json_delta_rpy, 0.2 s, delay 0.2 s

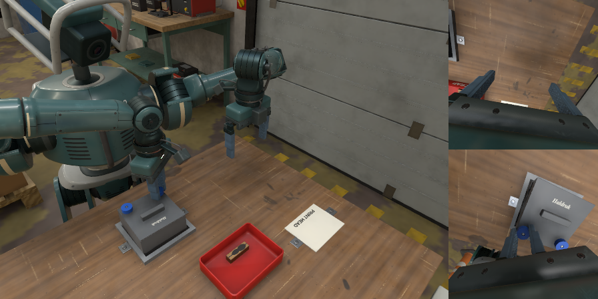R 299 77 77, 0 1 -100, 72 -70 0, 23. L 304 323 135, 0 1 -100, -25 97 1, 110. Base. Camera 843 -44 586, -71 39 -59, 49 87 0

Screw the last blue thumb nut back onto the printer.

{"right": {"position": {"x": 0.3, "y": 0.4, "z": 0.0}, "grip": 0.16}}
